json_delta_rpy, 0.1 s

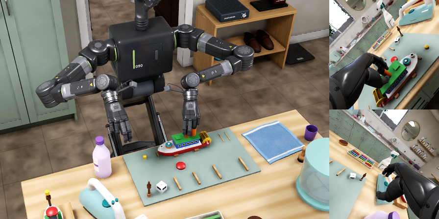R 550 -261 242, 32 2 -95, 95 -2 32, 58, tips 15 13 124, 24 86 125, 6 86 125, -10 40 66, -21 39 59. L 482 41 111, 17 -7 -98, -92 34 -18, 17, tips 15 -32 124, 25 -63 125, 6 -66 125, -10 -43 56, -22 -42 51. Base. Camera 1788 -594 1429, -71 29 -64, 37 93 1

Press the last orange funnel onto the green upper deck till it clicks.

{"right": {"position": {"x": 11.4, "y": 10.3, "z": -13.5}, "rotation": {"roll": 0.4, "pitch": 0.2, "yaw": -6.2}, "grip": 0.54, "index": {"index_x": 0.0, "index_y": 6.5, "index_z": 0.0}, "middle": {"middle_x": 0.0, "middle_y": 7.1, "middle_z": 0.0}}, "left": {"grip": 0.26, "thumb": {"thumb_x": 0.0, "thumb_y": 6.4, "thumb_z": 0.0}, "index": {"index_x": 0.2, "index_y": -5.1, "index_z": 0.1}, "middle": {"middle_x": 0.0, "middle_y": -5.1, "middle_z": 0.0}}}
